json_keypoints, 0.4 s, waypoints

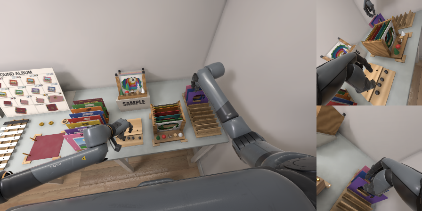R 633 -319 179, -12 0 -99, 99 1 -12, 13, tips 17 32 123, 25 61 124, 6 61 125, -13 40 67. L 406 122 138, 0 -1 -100, -82 57 0, 12, tips 17 -26 123, 25 -67 124, 6 -43 74, -13 -40 66. Base. Head -8 55. Camera 122 -10 776, 57 -8 -82, -14 -99 0
{"right": {"points": [647.4, -318.3, 298.4, 616.9, -319.0, 181.2, 649.5, -318.6, 177.2], "thumb": [17.0, 32.0, 123.4], "index": [24.8, 61.2, 124.4], "middle": [5.6, 61.5, 124.5], "ring": [-13.1, 40.4, 66.6]}, "left": {"points": [406.4, 122.6, 257.8, 392.9, 130.8, 137.8, 419.6, 112.5, 137.9], "thumb": [16.9, -26.1, 123.3], "index": [25.3, -66.6, 124.3], "middle": [5.6, -43.4, 74.5], "ring": [-13.1, -40.2, 66.3]}, "base": [0.0, 0.0, 0.000], "head": [-0.138, 0.960]}

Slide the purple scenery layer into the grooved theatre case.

{"right": {"points": [649.1, -369.8, 270.8, 632.7, -371.0, 150.8, 665.6, -370.6, 150.8], "thumb": [16.8, 32.4, 123.4], "index": [24.7, 61.7, 124.4], "middle": [5.6, 62.2, 124.2], "ring": [-13.2, 40.5, 66.1]}, "left": {"points": [406.3, 122.6, 257.9, 392.9, 130.9, 137.8, 419.5, 112.5, 137.9], "thumb": [17.1, -26.2, 123.3], "middle": [5.6, -43.4, 74.6], "ring": [-13.3, -40.0, 65.6]}}
